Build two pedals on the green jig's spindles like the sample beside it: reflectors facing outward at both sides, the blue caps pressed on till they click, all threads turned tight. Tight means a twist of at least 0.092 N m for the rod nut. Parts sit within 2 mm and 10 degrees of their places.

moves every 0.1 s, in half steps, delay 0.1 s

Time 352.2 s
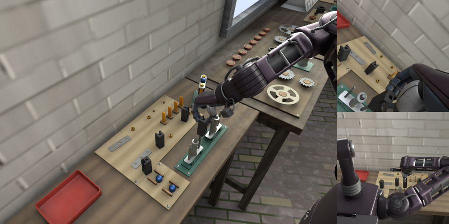C544 R527626371503600499421503561017t513523604i520553605m505552605r491536547l482535543e603567387

hold
hold
hold
hold
R500494498
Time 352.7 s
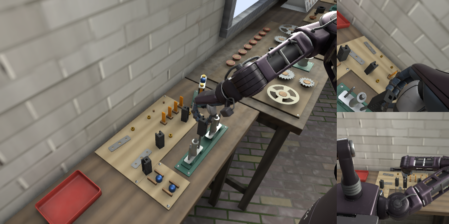C544 R527626371503600499421503562018t513523604i520553605m505553606r491536547l482535543e603567387

R500490498
Rt501511497r500501500
hold
hold
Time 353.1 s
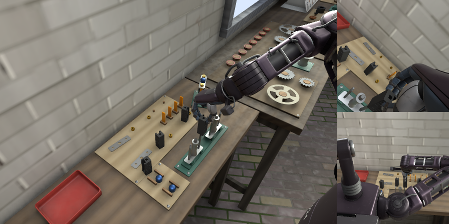C544 R527625371503600499421503562018t513523604i520553605m505553606r491536547l482535543e604566387

hold
R499500496500502502500
R499504496
R500508498502502501500
R500510498
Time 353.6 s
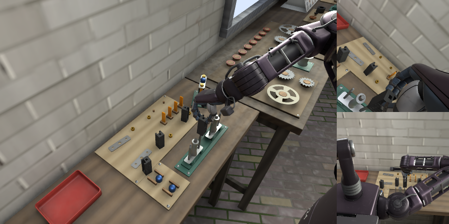C544 R526625371502600499422502562017t513523604i520553605m505553606r491536547l482535543e604567387

R500510498
R499510496
R500512498
R500512498
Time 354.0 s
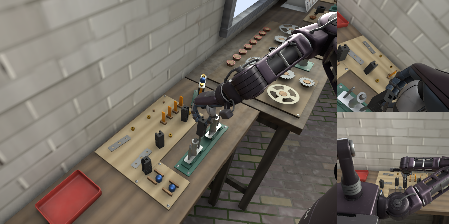C544 R526627371502600500422501563017t513523604i520553605m505553606r491536547l482535543e603568388

R500512498
R500510498
R499510496
hold
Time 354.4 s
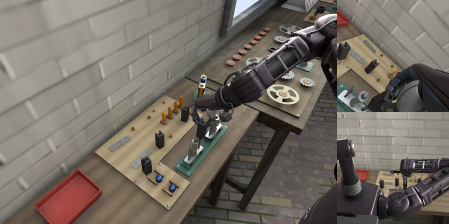C544 R526630371502600500422501563017t513523604i520553605m505553606r491536547l482535543e602569388

hold
hold
R500522498
R500544498
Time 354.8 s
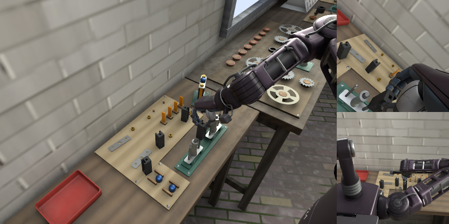C544 R526631371502600500422501563017t513523604i520553605m505553606r491536547l482535543e602570388

R500560498498498500500
R500560498e491526504
R501550498
R500534498t501508498i500497500m499496499
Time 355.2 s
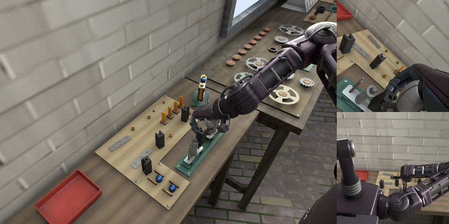C544 R526641371501600499421501562017t513523604i520553605m505553606r491536547l482535543e600575389

R500516498t500503500i500499500m500499500
Rt500499500i500501500m500501500
Rt500497500i500503500m500503500
Rt500495500i500505500m500505500
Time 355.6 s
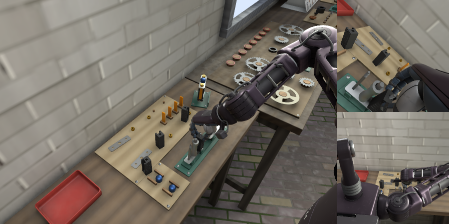C544 R526646371501600499421501562019t513522605i521554606m505554606r491536547l482535543e599577389

hold
Rt500499500i500504500m500505500r500500501l500500501
Rr500498505l500498504
Ri499501500m500501499r500499503l500499503
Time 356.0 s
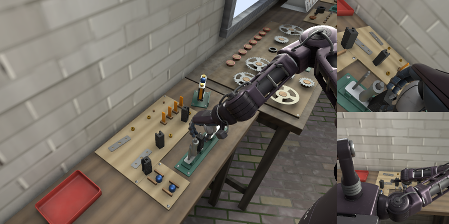C544 R526646371501600499421501562029t513518605i521559606m505559606r491536547l482535543e599577389

Rr500498505l501499505
Rr500499504
Rr500499504l501499503
hold
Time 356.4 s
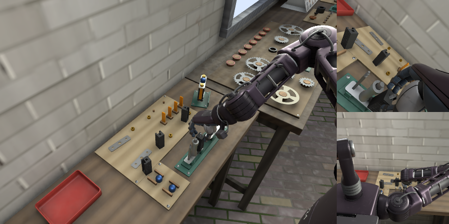C544 R526646371501600499421501562029t513519605i520560606m505560605r491534553l482533548e599577389

Rl500500501
Rr500500501
hold
R500484498t500498500i500502500m500502500
R497456497
R481436488500504500500m500502500
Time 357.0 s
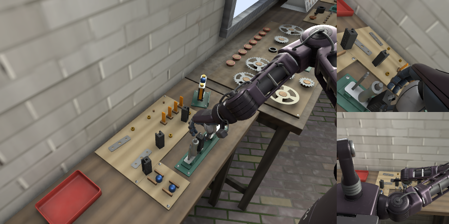C544 R526644371501600499422501562030t513518605i520561606m505561605r491534555l482533550e599576389

R452434475500508500500
R420454461502514500500e399456487
R396482450502518500500e363458471
R385502445500520502500e347458451
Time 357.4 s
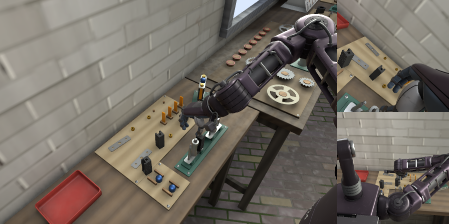C544 R516633366501600500426501567033t513517605i520562606m505562605r491534555l482533550e590569388

R384508443500522502500e351462435
R389514444500520502500e364482428
R397528446502518501500e379496424
R419544459502514501500e403516434
